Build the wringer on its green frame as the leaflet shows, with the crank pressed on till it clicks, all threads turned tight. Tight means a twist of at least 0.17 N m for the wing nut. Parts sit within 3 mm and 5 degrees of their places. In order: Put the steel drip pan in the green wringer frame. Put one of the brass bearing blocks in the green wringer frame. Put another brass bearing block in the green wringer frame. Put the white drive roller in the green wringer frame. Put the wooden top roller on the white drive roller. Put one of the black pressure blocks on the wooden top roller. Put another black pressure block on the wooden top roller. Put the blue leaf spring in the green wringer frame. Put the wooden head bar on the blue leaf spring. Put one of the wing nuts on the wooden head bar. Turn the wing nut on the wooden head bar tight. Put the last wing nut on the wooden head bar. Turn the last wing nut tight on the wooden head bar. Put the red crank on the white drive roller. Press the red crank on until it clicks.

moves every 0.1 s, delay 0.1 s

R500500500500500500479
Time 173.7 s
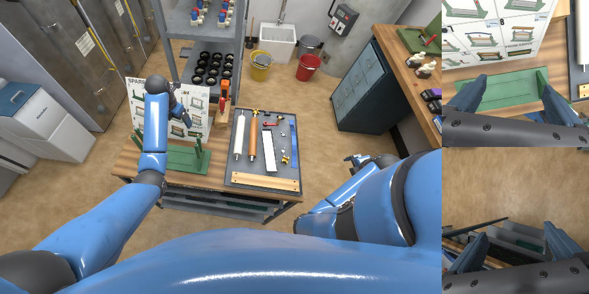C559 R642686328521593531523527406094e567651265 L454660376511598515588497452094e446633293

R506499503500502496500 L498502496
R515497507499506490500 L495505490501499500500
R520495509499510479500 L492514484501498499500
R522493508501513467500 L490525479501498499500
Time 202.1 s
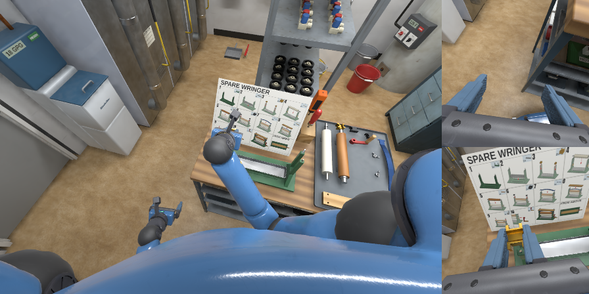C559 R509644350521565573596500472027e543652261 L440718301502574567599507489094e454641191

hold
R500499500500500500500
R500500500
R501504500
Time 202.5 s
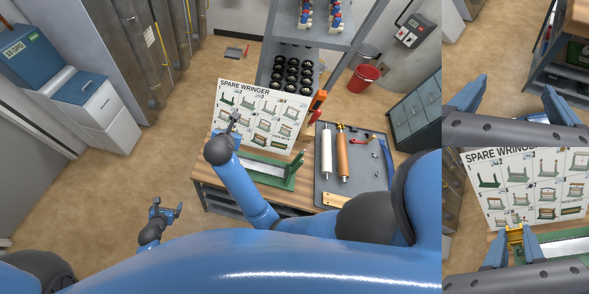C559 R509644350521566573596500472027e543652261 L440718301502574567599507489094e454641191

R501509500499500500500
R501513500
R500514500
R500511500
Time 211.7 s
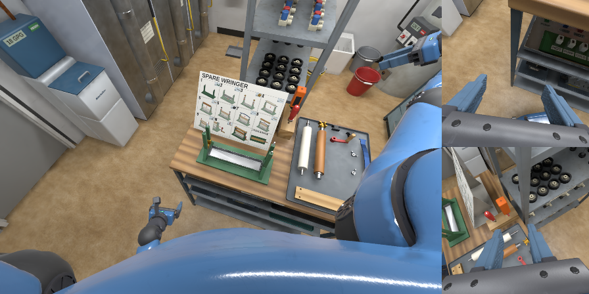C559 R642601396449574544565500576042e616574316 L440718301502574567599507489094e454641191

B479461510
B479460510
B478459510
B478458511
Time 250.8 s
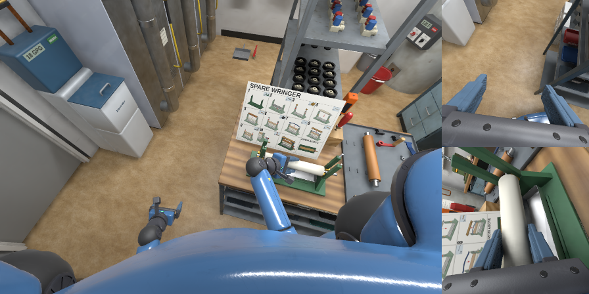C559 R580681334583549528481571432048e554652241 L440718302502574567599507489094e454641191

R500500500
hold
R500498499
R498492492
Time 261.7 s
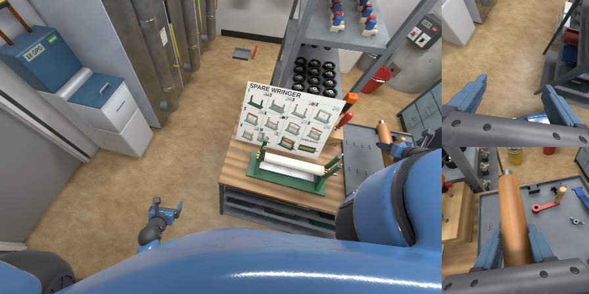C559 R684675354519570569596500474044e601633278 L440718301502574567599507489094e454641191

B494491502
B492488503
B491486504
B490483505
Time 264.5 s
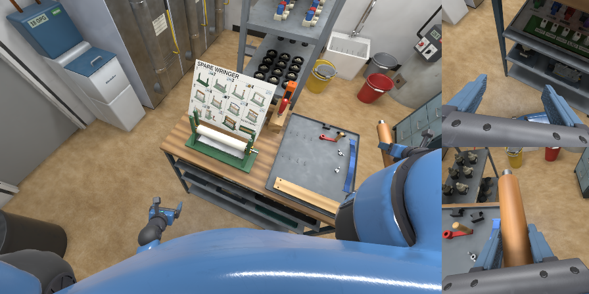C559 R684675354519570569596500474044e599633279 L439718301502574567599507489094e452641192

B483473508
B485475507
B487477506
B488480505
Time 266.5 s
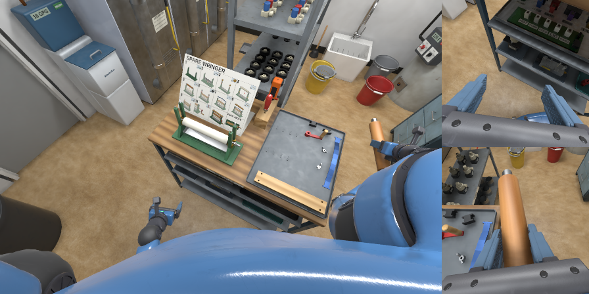C559 R669672356518570569597500475044e590641276 L439718301502574567599507489094e454641191

R447488508501493500500
R446488508500491500500
R446489508500489500500
R445489508501488500500
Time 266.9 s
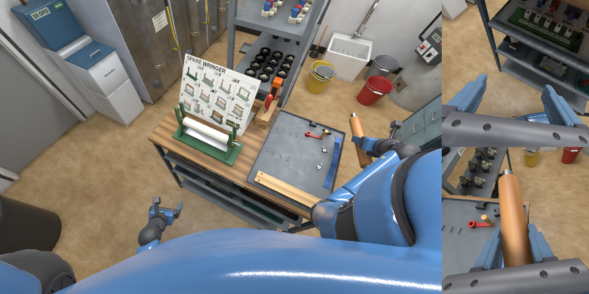C559 R645667360509570571599499488044e577647273 L440718301502574567599507489094e454641191

R444488507501487501500
R444488507500487501500
R445488508500487500500
R445488508501487500500
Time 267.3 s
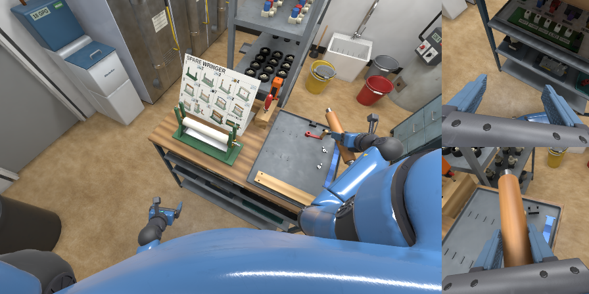C559 R621663363495570571600500507044e569649270 L440718301502574567599507489094e454641191

R445488507501487500500
R445488507500487500500
R445488507500487501500
R445488507501487501500
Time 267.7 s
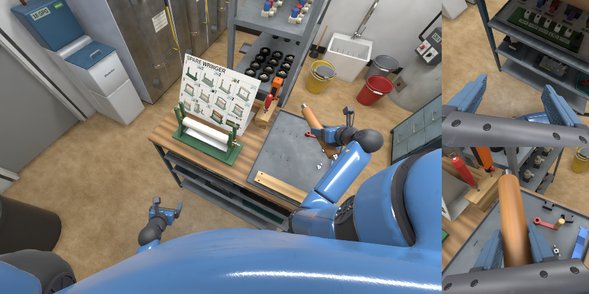C559 R597658366482570569597500526044e563651269 L440718301502574567599507489094e454641191

R445489507501487500500
R445488507500487500500
R444488506500487501500
R445488506501487501500
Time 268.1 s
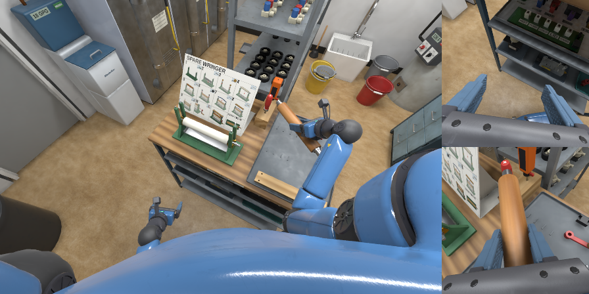C559 R572653369469570564590500544044e559651269 L440718301502574567599507489094e454641191

R445489506500487500500
R445488507500487500500
R446487507500487501500
R446487506501487501500
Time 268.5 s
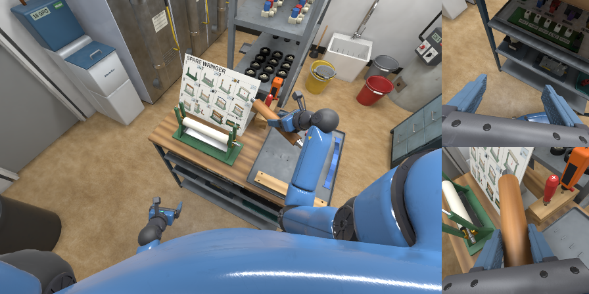C559 R548649372457570557580500560044e556651273 L440718301502574567599507489094e454641191

R445488506501487500500
R445488506500487500500
R446488506500488501500
R446488506500488501500
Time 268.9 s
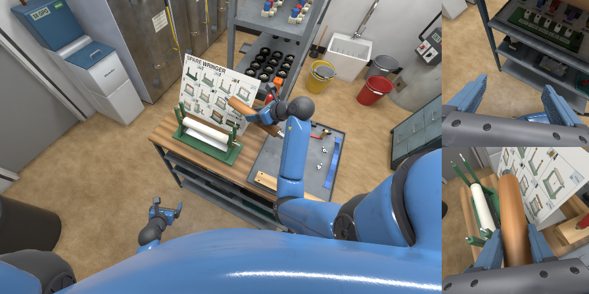C559 R527645374448570549568500573044e553649278 L440718301502574567599507489094e454641191

R446488506500487501500
R446487506501488500500
R446487506501490500500
R447489506500493501500
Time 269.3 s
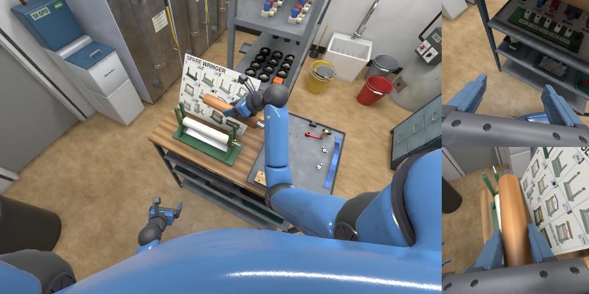C559 R500640377440570538553499585044e545645290 L440718301502574567599507489094e454641191

R448492506500494501500
R455499505
R464508505500498500500
R480515503
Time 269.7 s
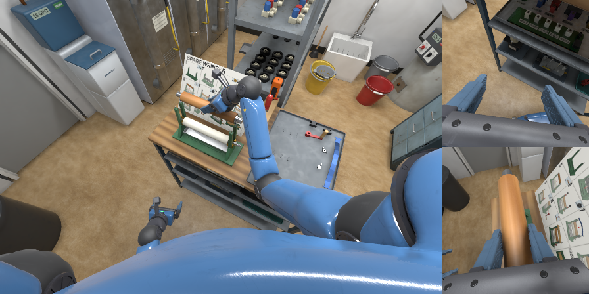C559 R480640379437570534548500588044e538642295 L440718301502574567599507489094e454641191

R495516501
R501511500
hold
hold
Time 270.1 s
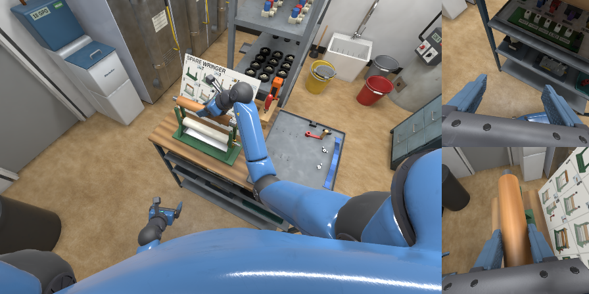C559 R479645379437570534548500588044e537643293 L440718301502574567599507489094e454641191

hold
R501504500501500501500
R502510500
R502514500
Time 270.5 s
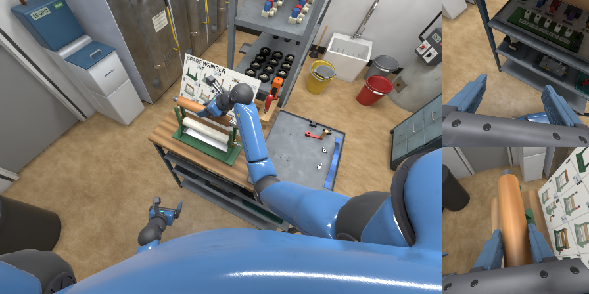C559 R479648379437569534547500588044e538643292 L440718301502574567599507489094e454641191

R501514500
R501511499
R500507499
R500504499
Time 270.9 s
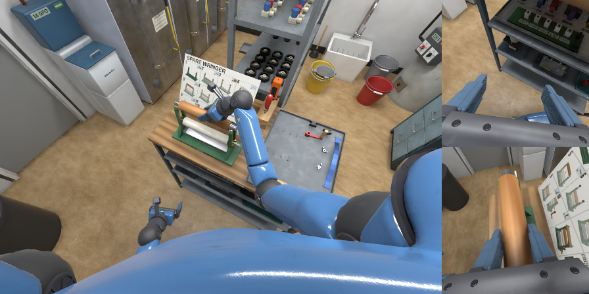C559 R479653380437569534548500588044e539644290 L440718301502574567599507489094e454641191

R500503499
R500503499
R500503500
hold
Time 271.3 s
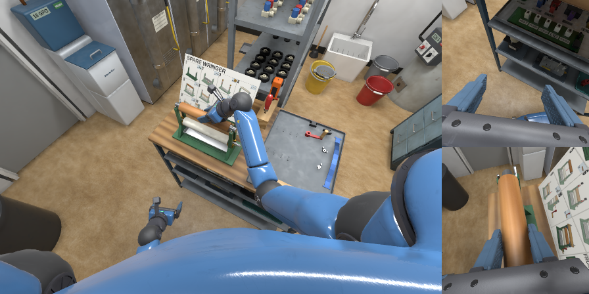C559 R479656380437569534548500588044e539645289 L440718301502574567599507489094e454641191

hold
hold
R501507499
R501516499
R501524500
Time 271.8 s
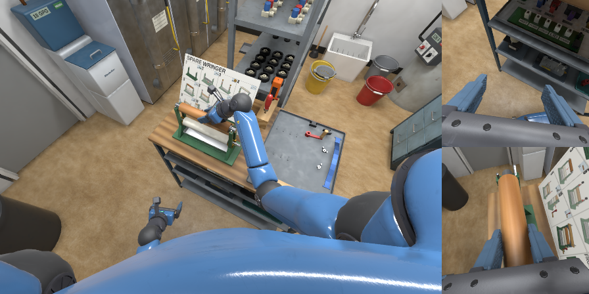C559 R479657380437569534548500588044e539645288 L440718301502574567599507489094e454641191

R501526500
R500522500
R500515500
R501508499
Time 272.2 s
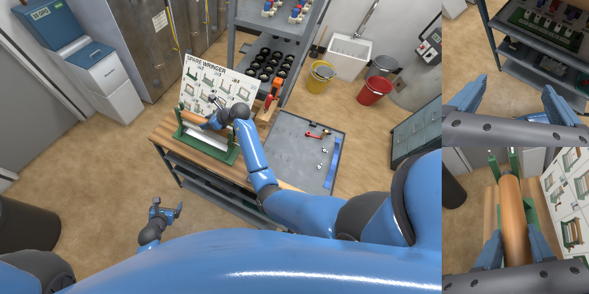C559 R479669380437569534548500588044e540646285 L440718301502574567599507489094e454641191

hold
hold
R500502500500500500510
hold
hold
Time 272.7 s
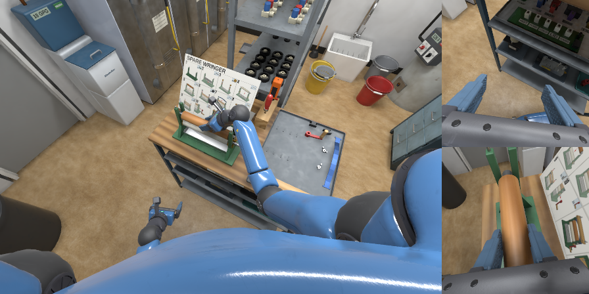C559 R479670380437569535548500588044e540646286 L440718302502574567599507489094e454641191

hold
R500500500
hold
R500493499
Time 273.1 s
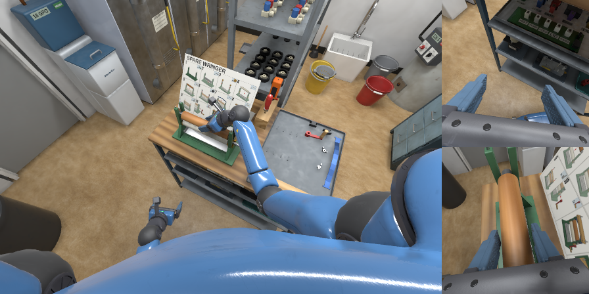C559 R479671380437569535548500588054e540646285 L440718301502574567599507489094e454641191

R500482499
R500469500
R500458500
R503455493
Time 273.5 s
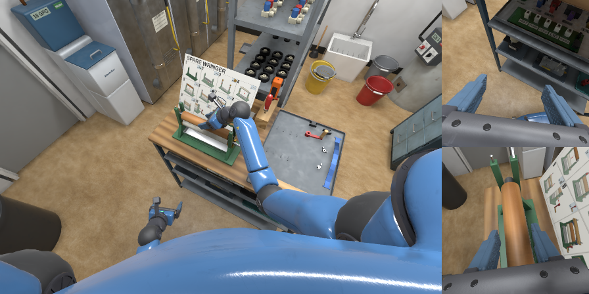C559 R479663380437569535548500588054e540646287 L440718301502574567599507489094e454641191

R509460481
R524468481502502502500
R544477493507507506500
R557483503512511512500
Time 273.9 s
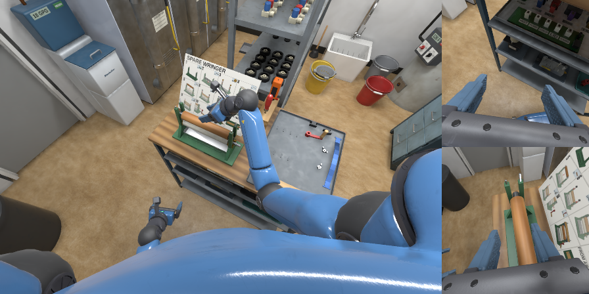C559 R487644374436567539550498586054e544647284 L440718301502574567599507489094e454641191

R560485509517513520500
R558486512521515525500
R556485513522519528500
R555485513521523529500
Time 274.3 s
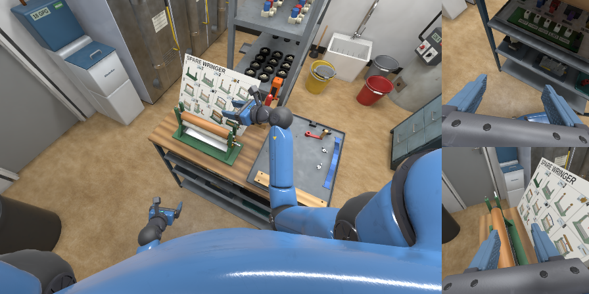C559 R509638377431538562566495575054e550652269 L439718301502574567599507489094e454641191

R557487514520527528500
R562489516517531526500
R566492517512534524500
R568497518508537521500
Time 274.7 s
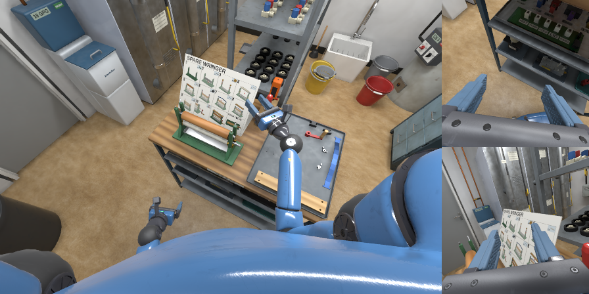C559 R535631383456490589589510545054e551653254 L440718302502574567599507489094e454641191

R569501521505539518500
R568504523501540516500
R564507523497539517500
R561510520493536520500
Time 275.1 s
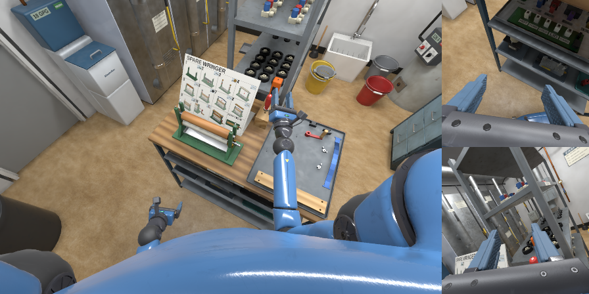C559 R568631394523478595592537487054e551653261 L440718302502574567599507489094e454641191

R561511514489534523500
R560512509485532526500
R558512504482529528500
R554511501479524529500
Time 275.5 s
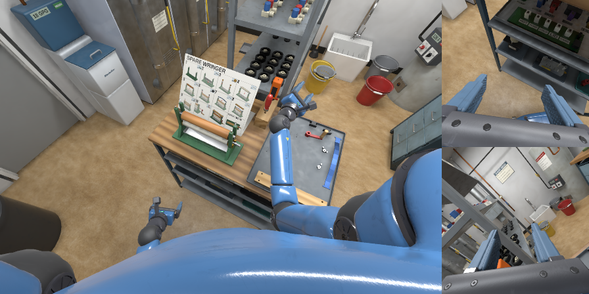C559 R591634399564504577562556445054e551650276 L440718301502574567599507489094e454641191

R551510498476519531500
R548509496474514532500
R546507494472510532500
R544504492472507529500
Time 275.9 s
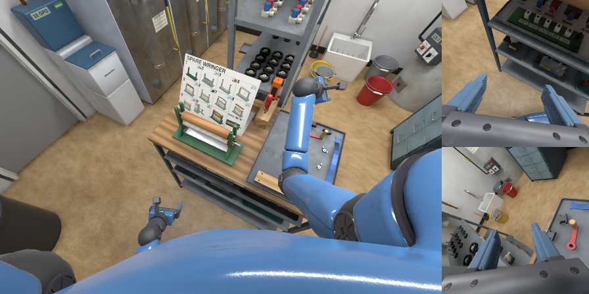C559 R617639398566564540511544411054e565633308 L440718301502574567599507489094e454641191

R542501490475505525500
R540500489478505521500
R536498490482504515500
R529497492487503509500
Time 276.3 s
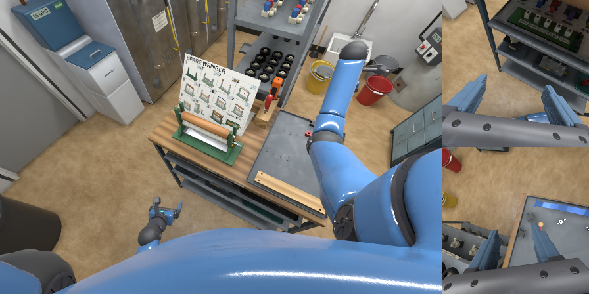C559 R635640394539592506493509401054e583610323 L440718301502574567599507489094e454641191

R516498495493502504500
hold
hold
hold
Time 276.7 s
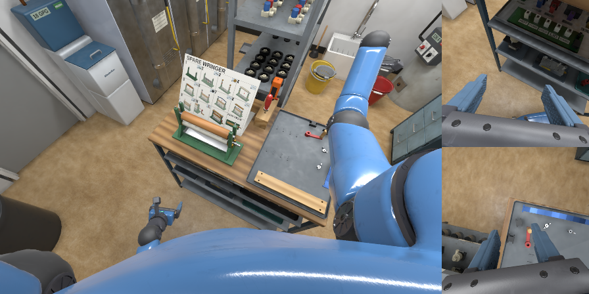C559 R641639393534594496491500400054e587603326 L440718301502574567599507489094e454641191

hold
hold
R501501500
hold
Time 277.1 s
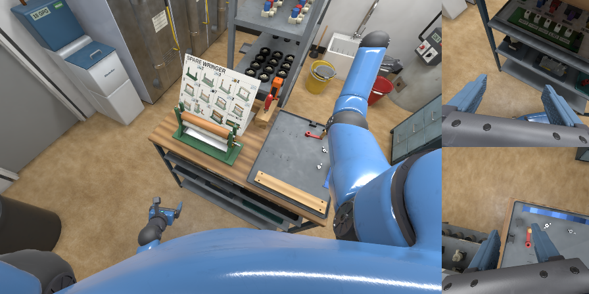C559 R641639393534594497491500400054e587604326 L440718301502574567599507489094e454641191

hold
hold
R500501500 L500501500
R500506500e500506500 L500506500e500506500
R500512500e500513500 L500512500e500513500
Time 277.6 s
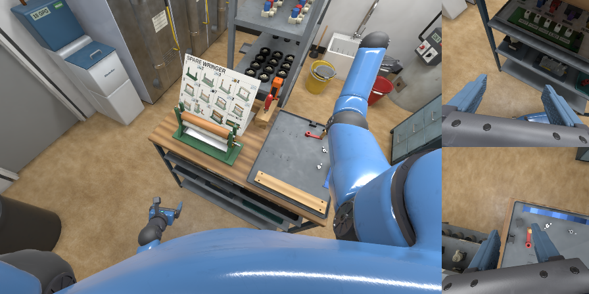C559 R642640393534594497491500400054e587604326 L440718302502574567599507489094e454641191

R500518500e500519500 L500518500e500518500
R500522500e500521500 L500522500e500520501
R500526500e499522499 L500525500e500521502
R500523500e500521500 L500523500e500520501
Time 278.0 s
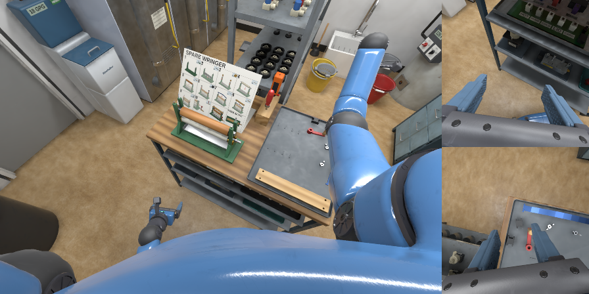C559 R642641393534594497491500400054e587603325 L440719301502574567599507489094e454640191

R500519500e500520500 L500519500e500520500
R500518500e500520500 L500518500e500520499
R500519500e500521500 L500519499e500520500
R500519500e500521500 L500520500e500520500
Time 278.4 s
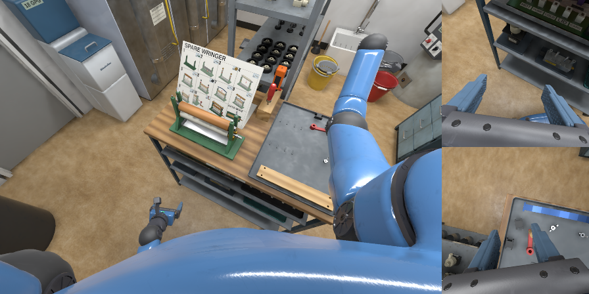C559 R642641393534594497491500400054e587603325 L440719302502574567599507489094e454640192

R500520500e500521500 L500521500e500521501
R500520500e500521500 L500520500e500521500
R500520500e500521500 L500520500e501521500
R500520499e500521500 L500520500e500521500
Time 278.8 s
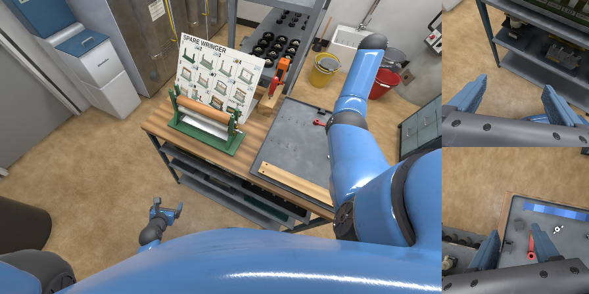C559 R642641393534594497491500400054e587604325 L440719301502574567599507489094e454641192

R500520499e500521500 L500520500e500520500
R500519500e500520500 L500519500e500520500
R500515500e500519501 L500515500e501519498
R500509500e500513501 L500509499e501513498
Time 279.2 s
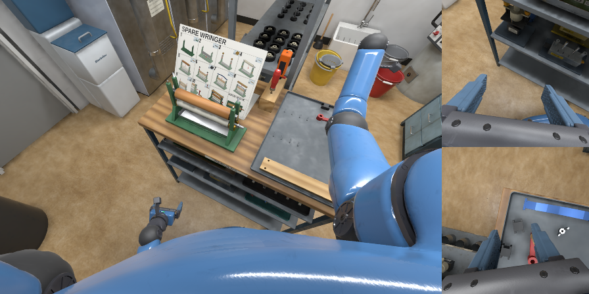C559 R642640393534594497491500400054e587604325 L440718302502574567599507489094e454641191

hold
hold
hold
hold
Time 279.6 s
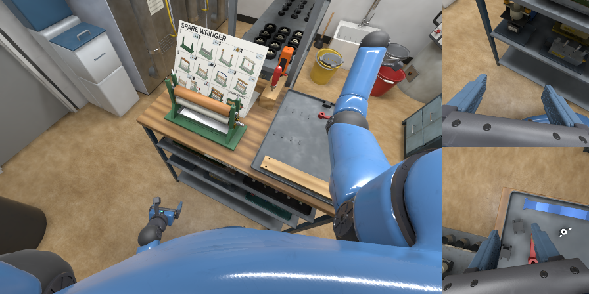C559 R642639393534594497491500400054e587603326 L440718301502574567599507489094e454641191

hold
R501511500
R502522499
R502525499500501500500 L500500500
R502523500
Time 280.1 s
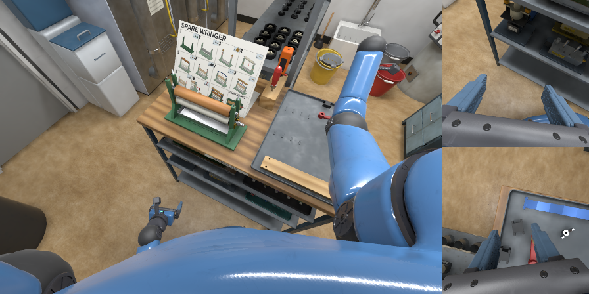C559 R642644393534594497491500400054e587605325 L440718301502574567599507489094e454641191

R501514500
R500504499
hold
hold
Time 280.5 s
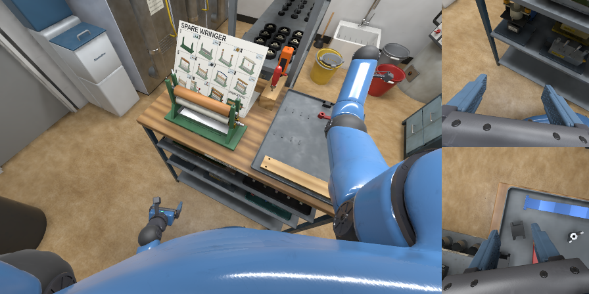C559 R643651393534594496490500401054e587606324 L440718301502574567599507489094e454641191

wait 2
R500500500500500500481
hold
R500500500
hold
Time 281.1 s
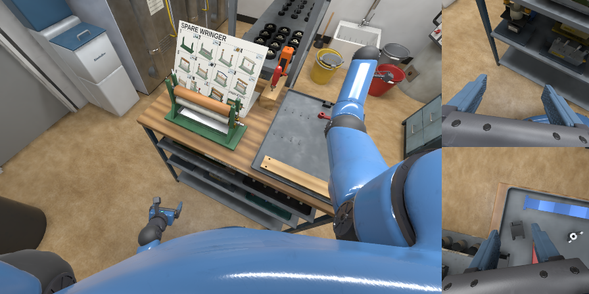C559 R643651393534594496490500401050e587606324 L440718301502574567599507489094e454641191

hold
hold
R500504500
R500511499
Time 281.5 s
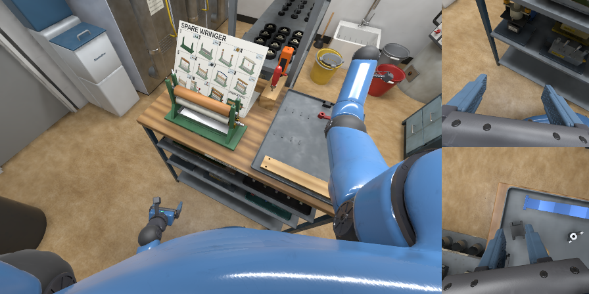C559 R643652393534594496490500401035e587606324 L440718301502574567599507489094e454641191

R501517499
R502520499
R502519500
R502514500
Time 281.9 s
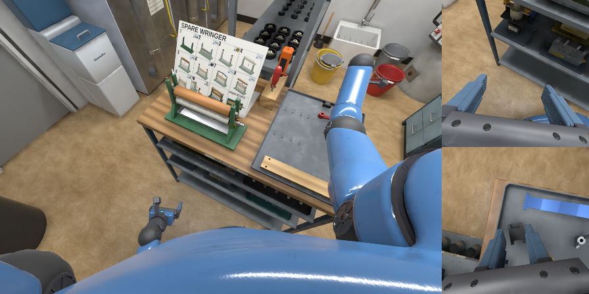C559 R643660392534594496490500401035e587607324 L440718301502574567599507489094e454641191

R501508499
hold
hold
hold
